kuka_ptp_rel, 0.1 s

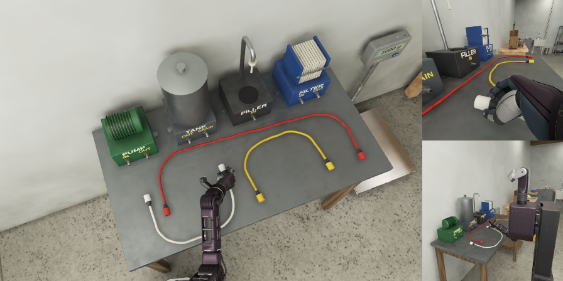R joints 4 16 28 95 -19 -55 90, 462 -502 53, 68 -15 -72, -12 -99 9, 18, tips 12 25 104, 20 57 105, 4 55 105, -8 34 52, -17 33 47. Torso joints 750. Base. Camera 29 -263 1488, 37 -17 -91, -47 -88 -3

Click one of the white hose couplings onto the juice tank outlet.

PTP_REL {A1 0.07, A2 0.08, A3 0.07, A4 1.22, A5 0.34, A6 -1.23, A7 -0.56}
GRIP(3.1)
